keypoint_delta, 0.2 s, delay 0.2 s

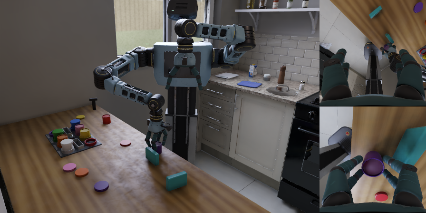R -18 603 1070, 0 100 0, -61 0 -79, 42, tips 19 -29 131, 19 29 131, -19 30 131, -19 -30 131. L 97 270 957, 0 100 0, -99 0 11, 112, tips 19 66 131, 19 -66 131, -19 -66 131, -19 66 131. Base. Camera 648, 0 35 94, 100 0 0

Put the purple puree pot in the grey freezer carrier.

R500500500495500494505500506t500502500i500498500m500491500r500508500 L500500500 B500500500
